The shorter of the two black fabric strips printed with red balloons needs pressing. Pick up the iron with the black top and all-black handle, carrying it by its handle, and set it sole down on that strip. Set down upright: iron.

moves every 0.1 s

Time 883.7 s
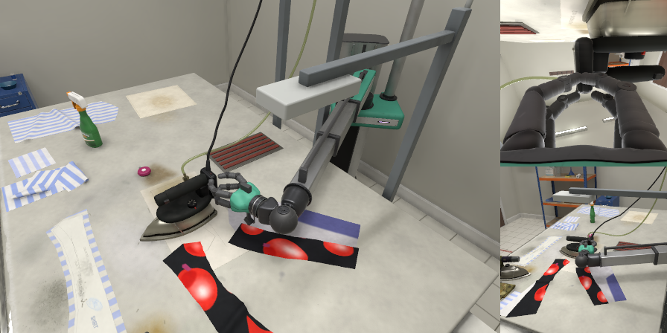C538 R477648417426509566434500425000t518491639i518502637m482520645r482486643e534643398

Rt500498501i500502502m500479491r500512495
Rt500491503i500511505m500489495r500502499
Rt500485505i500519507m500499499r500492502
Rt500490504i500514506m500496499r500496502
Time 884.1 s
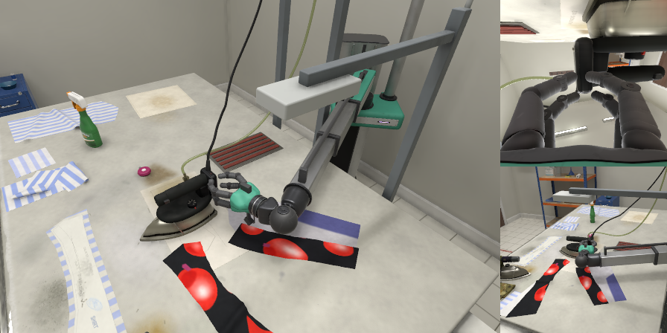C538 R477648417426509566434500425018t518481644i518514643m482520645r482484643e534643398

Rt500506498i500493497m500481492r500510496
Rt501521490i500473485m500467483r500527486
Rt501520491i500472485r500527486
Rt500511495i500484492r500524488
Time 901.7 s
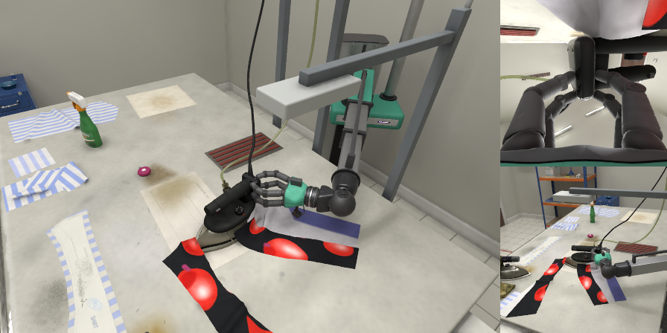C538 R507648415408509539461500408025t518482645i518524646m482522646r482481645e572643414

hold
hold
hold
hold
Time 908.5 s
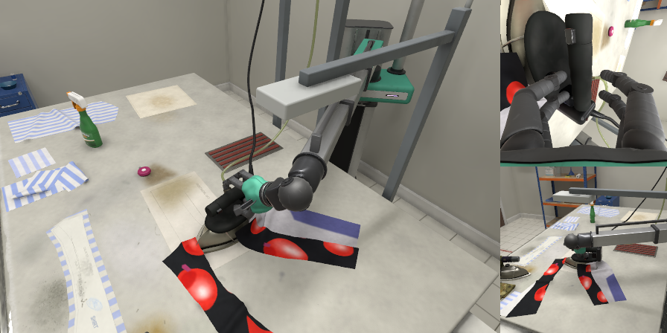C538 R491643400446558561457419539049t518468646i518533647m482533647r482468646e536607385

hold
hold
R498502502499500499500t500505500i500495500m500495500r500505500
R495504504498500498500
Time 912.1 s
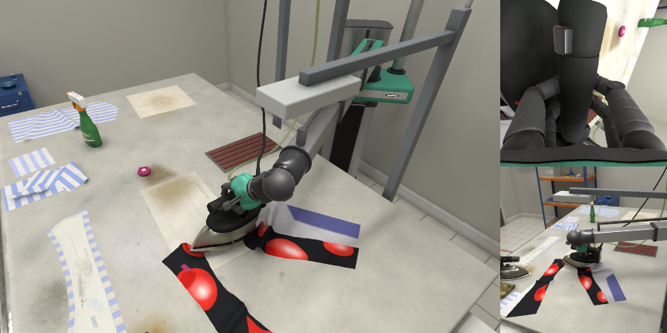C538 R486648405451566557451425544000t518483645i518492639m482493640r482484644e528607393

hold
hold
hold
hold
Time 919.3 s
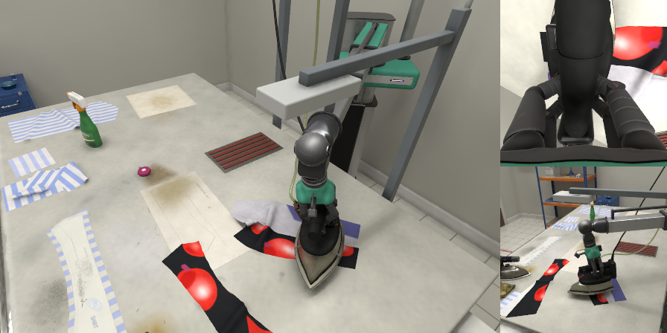C538 R546650385520598510404517521000t519485645i518493640m482496641r482486645e545589402

R500513501e497520499
R500505501e500513500
Re500507500
Re500505500
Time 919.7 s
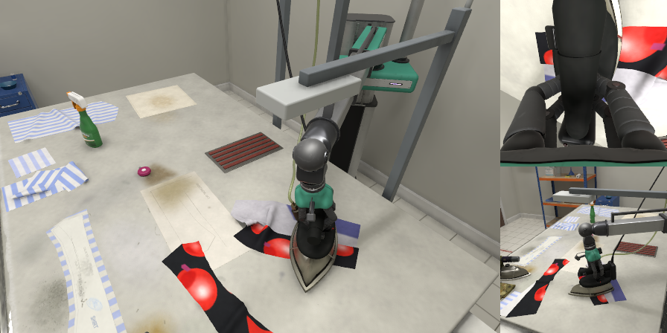C538 R546654385520597510404518521000t519485645i518494640m482496642r482487645e545593402

Rr500533480e501506499
Re501506499
Re501506500
Re501506500
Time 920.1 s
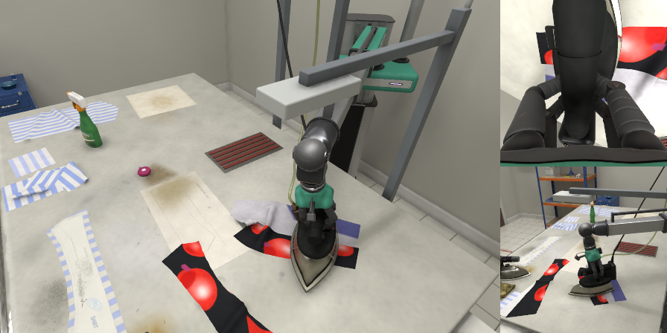C538 R546653385520597510404518521000t519485645i518494640m482496642r482487645e545593402

Re501506500
Re501506500
Re501506500
Re501506500
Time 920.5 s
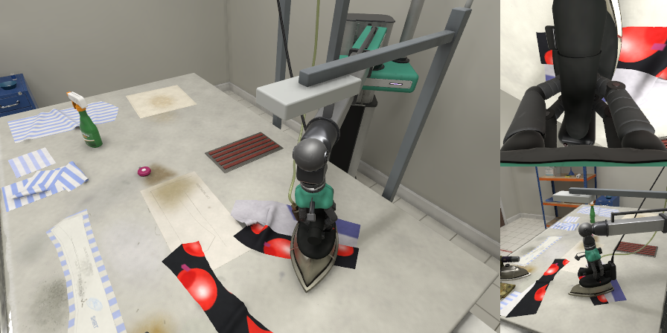C538 R546653385520597510404518521000t519485645i518494640m482496642r482487645e545593402

R501504501500500501500t500517493i500484490m500482489r500523489e501506500
Rt500504499i500496498m500495498r500506498
Rt500499500i500501500m500501500r500499500
R499499500t500498499i500502500m500502499r500498499
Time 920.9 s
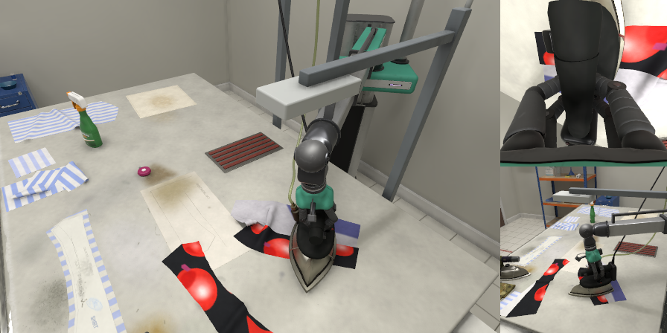C538 R547655385520598510404517521000t519483646i518495641m482499644r482485646e545594402

Rt500497499i500503500m500502499r500497499
Rt500495500i500507501m500505500r500495500
Rt500486501i500531504m500528502r500484501
Rt500478501i500542504m500543501r500476501
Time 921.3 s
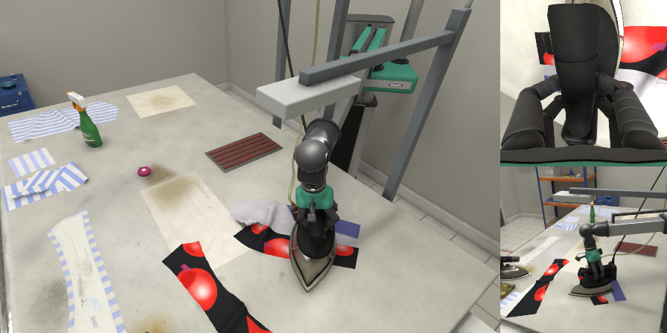C538 R547654385520598510404517521021t519473646i518511644m482513645r482476646e545594402

Rt500479501i500537504m500538502r500478501
Rt500488501i500522502m500521501r500487501
Rt500498500m500506501r500495500
Ri500506501
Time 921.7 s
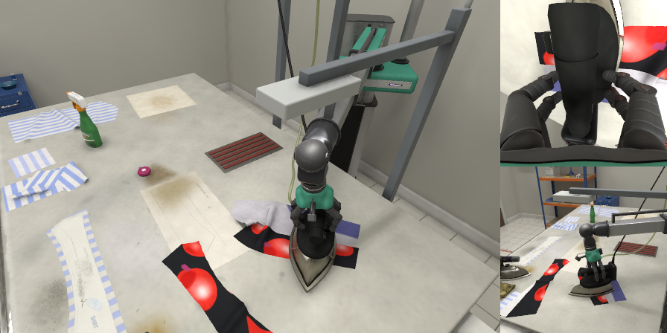C538 R547654385519598510404517521062t519458647i518536646m482542646r482459647e545594402

R500501500500500499500i500507501
R499500500500500498500i500508501
R499499499501500496500i500508501
R499498499501500495500i500509501
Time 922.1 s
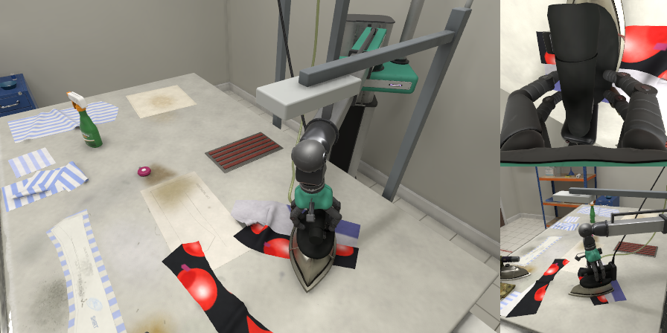C538 R547654385523597510404520521062t519459646i518537646m482541646r482459646e544595402

R499497500501500494500i500510501
R500497500501500494500i500510502
R500497499501499494500i500509501
R500497499501499494500i500508501
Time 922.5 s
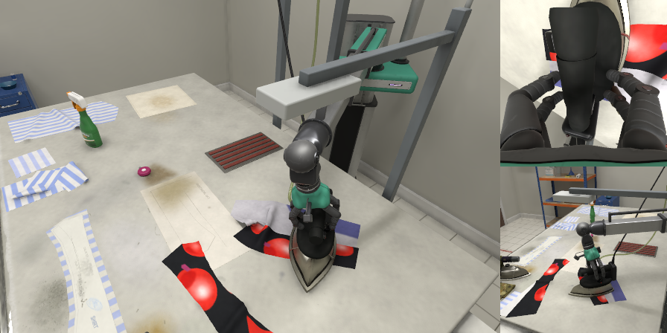C538 R547653385530595511406527520067t519459646i518543647m482541646r482459646e540594401

R500497499500500494500i500506501
R500497500500500495500
R500498500501500496500
R499498500501500496500i500502500
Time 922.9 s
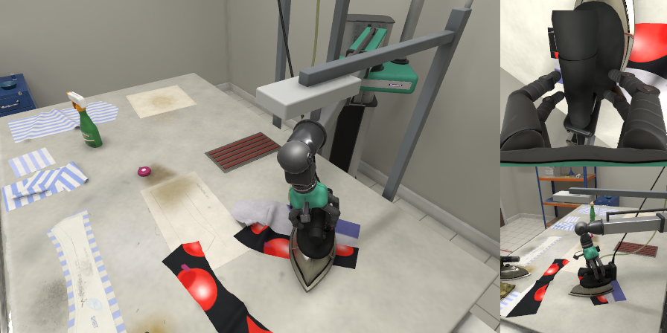C538 R547652385535593512408532521070t519459646i518545647m482541646r482459646e537595400

R500498500i500501500
R500498500500499498500i500499500
hold
Ri500496499
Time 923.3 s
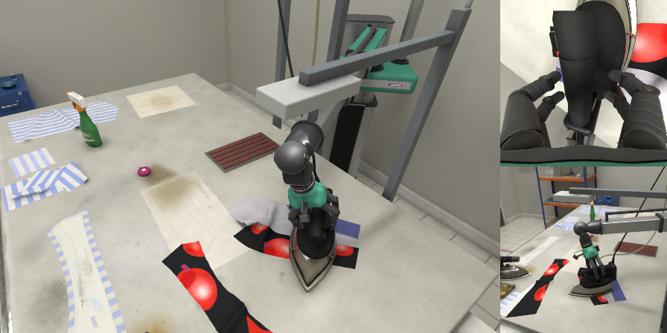C538 R547651385538592512409535520070t519459646i518545647m482541646r482459646e535595400

hold
Ri500497499
R500500500i500498500
R500499500
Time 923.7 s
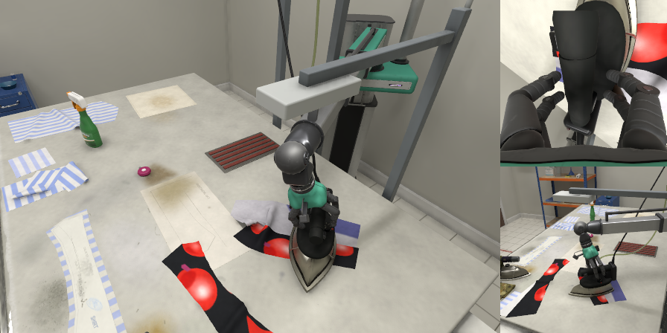C538 R547651385538592512409535520067t519459646i518542646m482541646r482459646e535595400

R500494500e501494501
R500487500e500486500
R500479500e499481500
R500474500e498478499
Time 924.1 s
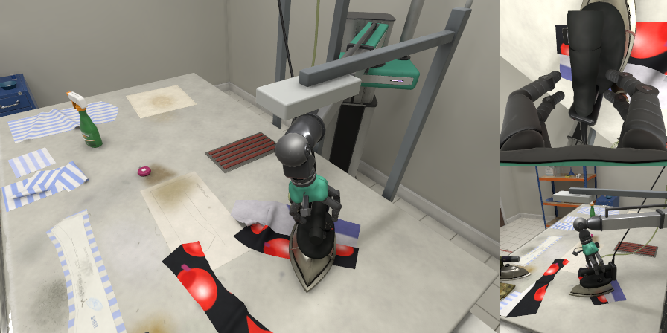C538 R547645385538592512409535520066t519459646i518541646m482541646r482459646e535590400

R500471500e497478499
R500473500e498478500
R500474500e500478500
R500473500e500479500
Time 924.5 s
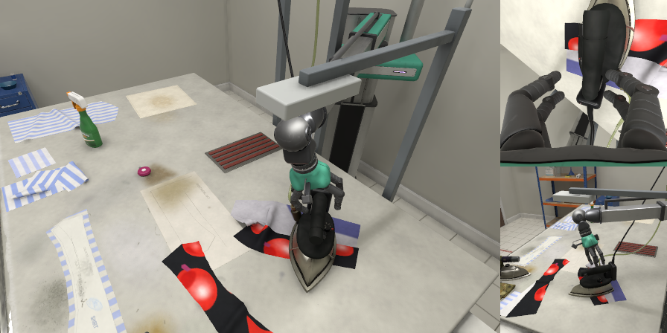C538 R547634385539591513409536520066t519459646i518541646m482541646r482459646e534579400

R500475500e501478500
R500481500e504479502
R501490500e503489502
hold
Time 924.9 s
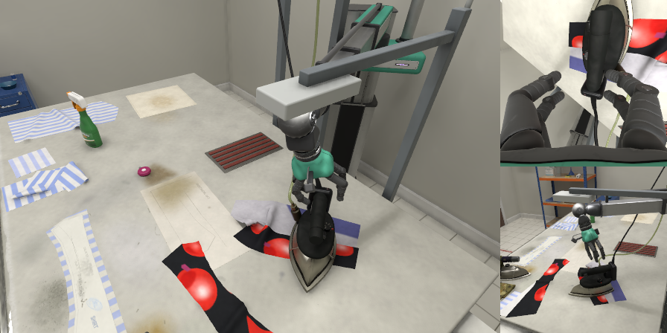C538 R547628385538592512408535520066t519459646i518541646m482541646r482459646e535571400

hold
hold
hold
R504500500
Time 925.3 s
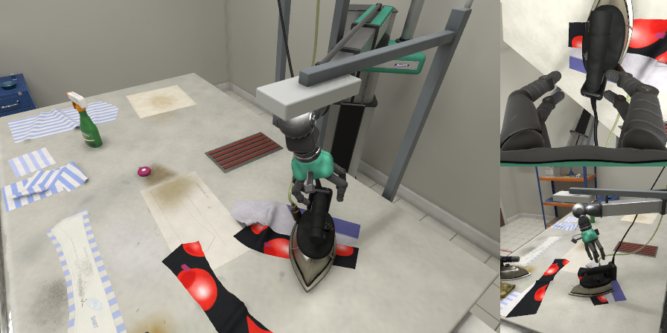C538 R547628385538592512408535520066t519459646i518541646m482541646r482459646e535572400

R511499501500499499500
R521498503500498497500
R530497504500497496500
R539496505499497495500
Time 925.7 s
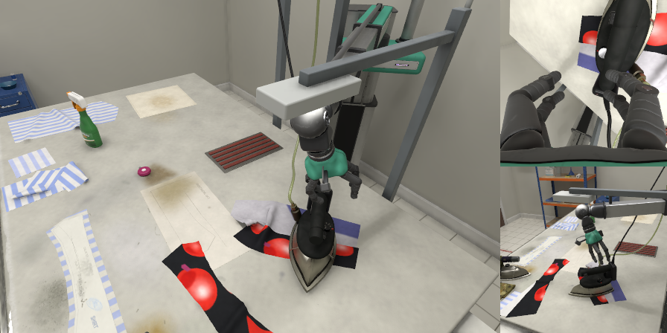C538 R558627386541590513409539517066t519459646i518541646m482541646r482459646e541572401

R543495506499496494500
R540495508500496495500
R533496507500497496500
R524497505500498497500
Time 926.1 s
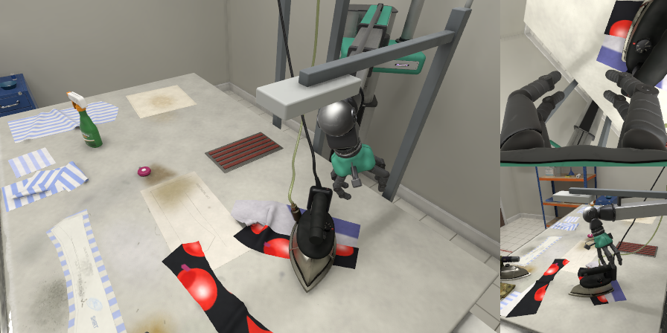C538 R573625389546587515411545512066t519459646i518541646m482541646r482459646e554572403

R514498503500498498500
R506498501
R502499500500500499500
hold
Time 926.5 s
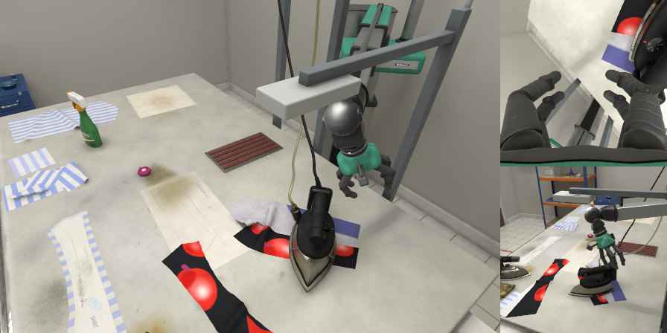C538 R577625390548586516412547511066t519459646i518541646m482541646r482459646e557571404

hold
hold
hold
R500500500
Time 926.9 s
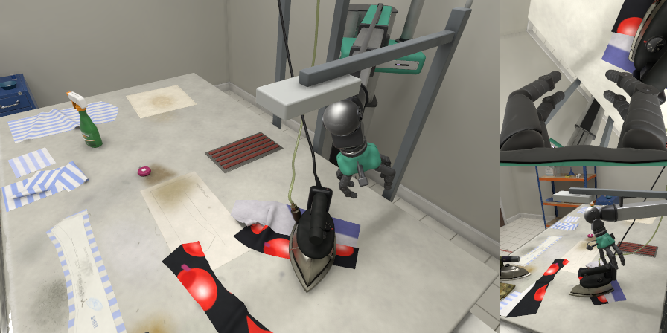C538 R577625390548586516412547511066t519459646i518541646m482541646r482459646e557572404

hold
hold
hold
hold
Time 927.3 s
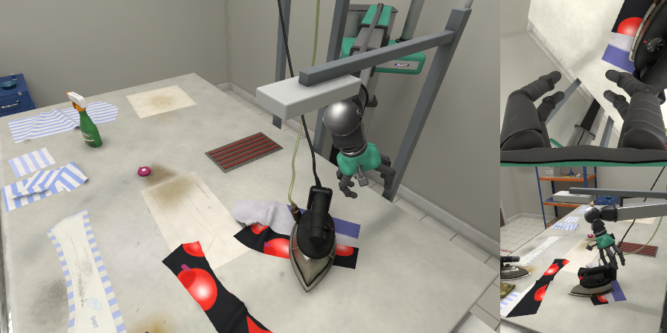C538 R577625390548586516412547511066t519459646i518541646m482541646r482459646e557572404

hold
hold
hold
hold
